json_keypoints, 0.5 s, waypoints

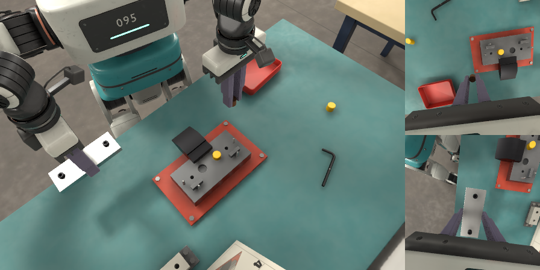R 392 -207 116, 0 0 -100, 96 26 0, 56. L 392 153 106, 1 -1 -100, 27 -96 1, 19. Base. Camera 750 -60 655, -47 17 -87, 43 90 -6
{"right": {"points": [392.5, -207.3, 235.9, 355.7, -216.9, 115.9, 428.8, -197.0, 115.8]}, "left": {"points": [390.7, 154.0, 226.1, 397.1, 134.3, 106.4, 386.8, 171.6, 105.9]}, "base": [0.0, 0.0, 0.000]}

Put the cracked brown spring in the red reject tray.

{"right": {"points": [392.2, -207.1, 238.8, 360.4, -215.5, 118.8, 423.8, -198.1, 118.8]}, "left": {"points": [297.9, 275.9, 205.8, 300.7, 266.0, 85.8, 295.3, 285.2, 85.8]}, "base": [0.2, 0.0, 0.000]}
